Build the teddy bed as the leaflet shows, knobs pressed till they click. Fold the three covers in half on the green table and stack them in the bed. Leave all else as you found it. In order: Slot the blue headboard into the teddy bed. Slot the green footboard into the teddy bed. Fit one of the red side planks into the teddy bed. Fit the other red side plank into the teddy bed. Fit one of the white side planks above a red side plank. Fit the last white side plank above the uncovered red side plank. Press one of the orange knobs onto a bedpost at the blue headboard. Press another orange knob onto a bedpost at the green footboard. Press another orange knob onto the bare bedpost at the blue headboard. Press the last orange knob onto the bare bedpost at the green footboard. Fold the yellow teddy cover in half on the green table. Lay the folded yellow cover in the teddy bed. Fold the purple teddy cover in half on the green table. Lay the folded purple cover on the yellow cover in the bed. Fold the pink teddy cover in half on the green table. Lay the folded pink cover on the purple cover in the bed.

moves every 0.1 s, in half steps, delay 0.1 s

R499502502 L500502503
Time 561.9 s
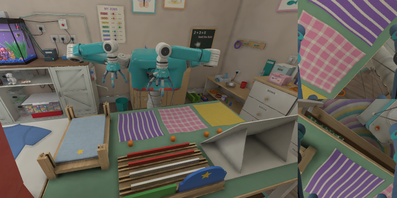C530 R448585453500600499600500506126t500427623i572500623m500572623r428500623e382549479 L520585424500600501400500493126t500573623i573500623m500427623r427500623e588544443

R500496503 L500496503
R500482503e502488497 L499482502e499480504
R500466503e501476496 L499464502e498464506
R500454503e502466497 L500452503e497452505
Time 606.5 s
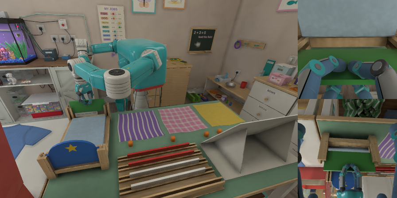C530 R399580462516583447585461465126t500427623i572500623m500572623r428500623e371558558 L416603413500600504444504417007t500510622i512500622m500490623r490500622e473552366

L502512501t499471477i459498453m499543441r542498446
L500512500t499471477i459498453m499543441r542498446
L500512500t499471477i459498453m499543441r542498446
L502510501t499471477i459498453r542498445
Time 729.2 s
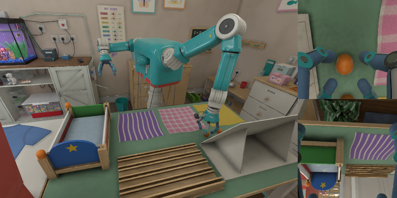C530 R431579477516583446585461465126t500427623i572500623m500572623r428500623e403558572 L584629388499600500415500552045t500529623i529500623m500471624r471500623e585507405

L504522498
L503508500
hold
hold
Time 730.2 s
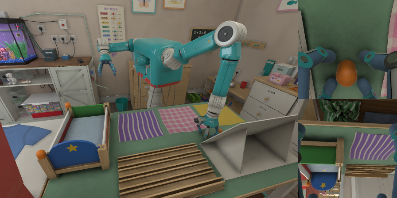C530 R431580477516583446585461465126t500427623i572500623m500572623r428500623e403558572 L584635388500600500415500552045t500529623i529500623m500471624r471500623e583511399

hold
L502500497
L501500496t500497500i497500500m500506499r504500500
Lt500496500i496500500r505500500
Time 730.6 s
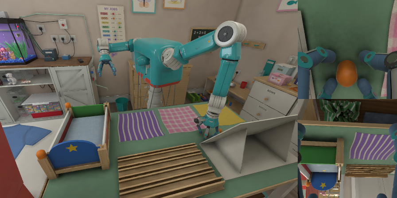C530 R431580477516583447585461465126t500427623i572500623m500572623r428500623e403558572 L585635387500600500415500552044t500529623i529500623m500471624r471500623e584511400

Li496500500m500506499
Lt500496500i496500500m500505500r505500500
Lt500496500i496500500m500504500r505500500
L503502500i496500500m500504500r505500500
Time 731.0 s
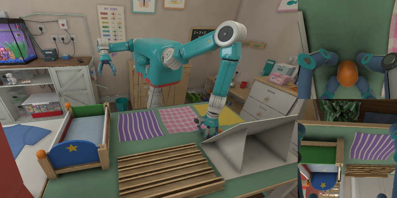C530 R431580477516583447585461465126t500427623i572500623m500572623r428500623e403558572 L584635387500600500415500552033t500524623i524500623m500478623r477500623e584511400

Lt500496500i496500500m500505500r505500500
Lt500496500i496500500m500505500r505500500
Li496500500m500505500r505500500
Lt500496500i496500500m500505500r505500500
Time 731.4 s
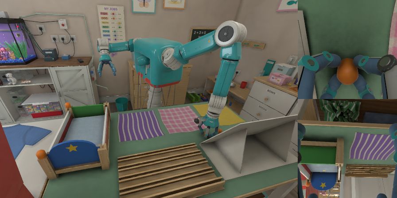C530 R431580477516583446585461465126t500427623i572500623m500572623r428500623e403558572 L585635387500600500415500552024t500519623i520500623m500482623r482500623e584511400

Lt500501500i495500500m500501500r503500500
Lt500493497i490500495m500511494r511500494
Lt500478487i470500480m500531478r531500478
Lt500467474i458500459m500542457r542500457
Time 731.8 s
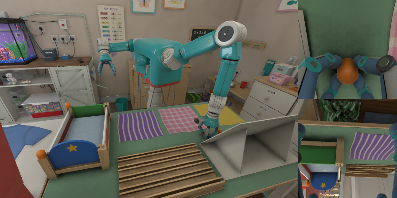C530 R431580477516583446585461465126t500427623i572500623m500572623r428500623e403558572 L585635387500600500415500552020t500518623i517500623m500485623r484500623e584511400

Lt500466471i457500454m500543452r544500452
Li457500455m500543453r543500453
Li458500456m500543454
Lt500468473
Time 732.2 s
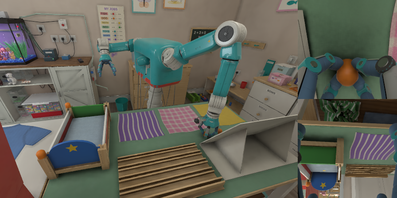C530 R431580477516583447585461465126t500427623i572500623m500572623r428500623e403558572 L585635387500600500415500552017t500516621i516500621m500486622r486500622e584511400

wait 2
L499488502
L497472500
L496456499
L491448499
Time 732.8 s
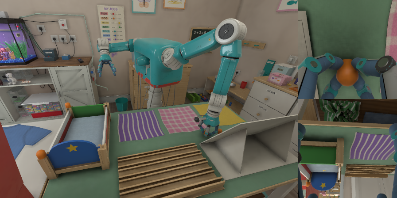C530 R431580477516583447585461465126t500427623i572500623m500572623r428500623e403558572 L584631387500600500415500552017t500516621i516500621m500486622r486500622e585508403

L479450495e495460538
L465456490
L450462484
L438466481
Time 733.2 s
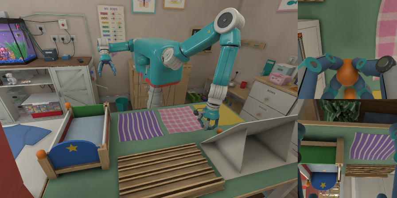C530 R431580477516583447585461465126t500427623i572500623m500572623r428500623e403558572 L580620386500600500415500552017t500516621i516500621m500486622r486500622e584500411

L426472477
L414474473
L409476470502500501500
L407478469e491508481
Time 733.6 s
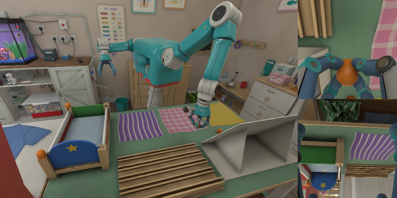C530 R431580477516583446585461465126t500427623i572500623m500572623r428500623e403558572 L563613381500600500415501552017t500516621i516500621m500486622r486500622e579496410

L405478468e495514477
L408478467e491518471
L416478470
L420478471
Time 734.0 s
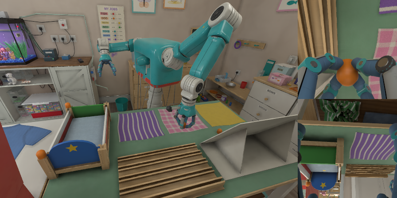C530 R431579477516583446585461465126t500427623i572500623m500572623r428500623e403558572 L543608374500600500415500552017t500516621i516500621m500486622r486500622e576499404

L424476469
L425474467500502500500
L425474467
L425476467
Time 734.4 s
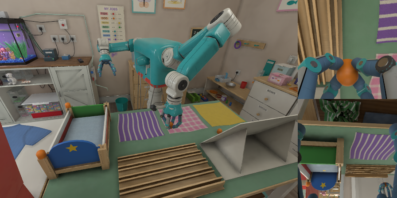C530 R431580477516583446585461465126t500427623i572500623m500572623r428500623e403558572 L526602367500600500415500552017t500516621i516500621m500486622r486500622e573504397

L425476464
L427476465500502500500
L427480465
L425482464
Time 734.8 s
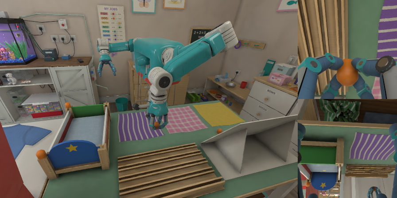C530 R431580477516583446585461465126t500427623i572500623m500572623r428500623e403558572 L509596359501600501415500553017t500516621i516500621m500486622r486500622e569515387

L424486466
L423490467499502502500
L423494467
L420498468
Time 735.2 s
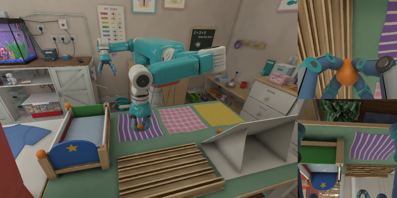C530 R431580477516583446585461465126t500427623i572500623m500572623r428500623e403558572 L492593351500600501416500554017t500516621i516500621m500486622r486500622e559534377

L414502469
L411504467
L414506469
L421508473
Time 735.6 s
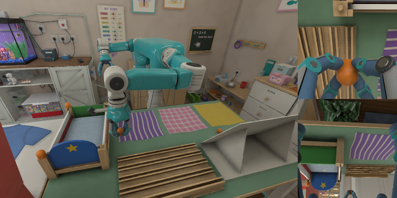C530 R431580477516583447585461465126t500427623i572500623m500572623r428500623e403558572 L473593344500600501416499554017t500516621i516500621m500486622r486500622e539547373

L439514482
L459520488
L479528492
L488530496
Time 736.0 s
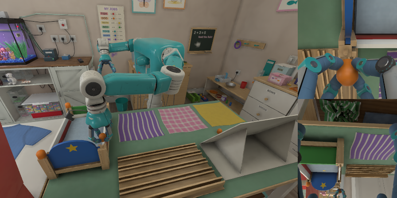C530 R431580477516583447585461465126t500427623i572500623m500572623r428500623e403558572 L459596340500600501416500554017t500516621i516500621m500486622r486500622e522551375

L496522499
hold
hold
hold
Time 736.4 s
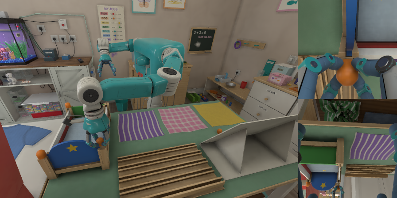C530 R431580477516583447585461465126t500427623i572500623m500572623r428500623e403558572 L457600339500600500416500554017t500516621i516500621m500486622r486500622e520553375

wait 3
L503498500
hold
L502500501
hold
hold
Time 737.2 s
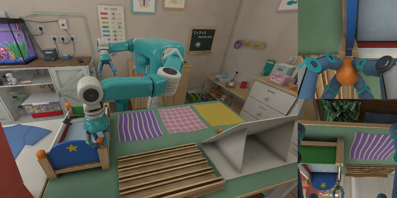C530 R431580477516583447585461465126t500427623i572500623m500572623r428500623e403558572 L457600339500600500416500554017t500516621i516500621m500486622r486500622e520553375

L504504501
hold
L504504501
L504504501
L504506501
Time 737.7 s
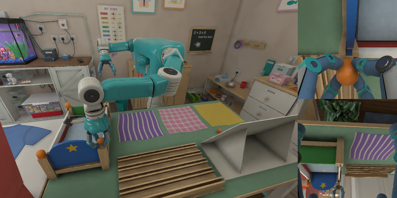C530 R431580477516583447585461465126t500427623i572500623m500572623r428500623e403558572 L458600339500600500416500554017t500516621i516500621m500486622r486500622e520553375

L504506501
L503508502
L502508501
L502510501
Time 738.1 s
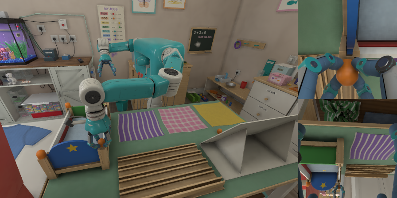C530 R431580477516583447585461465126t500427623i572500623m500572623r428500623e403558572 L458601339500600500416500554017t500516621i516500621m500486622r486500622e521554375

L502510501
L502510501
L502510501
L502510501
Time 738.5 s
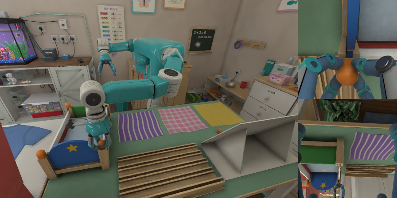C530 R431580477516583447585461465126t500427623i572500623m500572623r428500623e403558572 L459603339500600500416500554017t500516621i516500621m500486622r486500622e521554375

L502510501
L502510501
L502510501
hold
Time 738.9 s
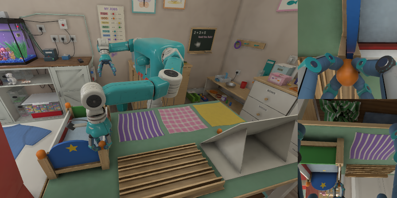C530 R431580477516583446585461465126t500427623i572500623m500572623r428500623e403558572 L459605339500600500416500554017t500516621i516500621m500486622r486500622e521555375

L502510501
Lt500468472i458500457m500543455
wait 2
L502512501
L502514501
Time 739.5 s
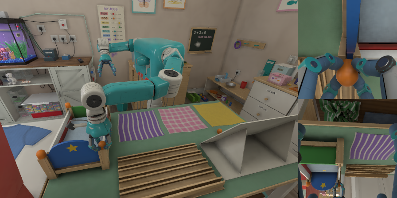C530 R431580477516583446585461465126t500427623i572500623m500572623r428500623e403558572 L459605339499600500416500554017t500516621i516500621m500486622r486500622e521555375

L502516501
L500516500
L500518500
L502520501
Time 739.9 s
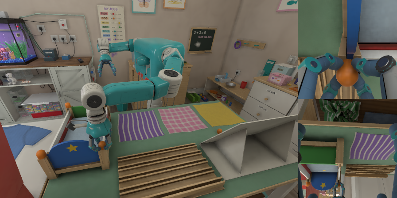C530 R431579477516583446585461465126t500427623i572500623m500572623r428500623e403558572 L459605339500600500416500554017t500516621i516500621m500486622r486500622e521555375

L502522501
L500524500
L500526500
L500528500t500468474m500543454
